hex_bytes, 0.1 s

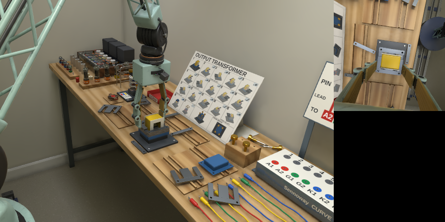R -41 559 1041, 0 100 1, -83 0 -55, 95. Camera 639, 2 45 89, 100 -5 0

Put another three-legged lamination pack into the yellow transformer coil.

83880880A8008008007D9
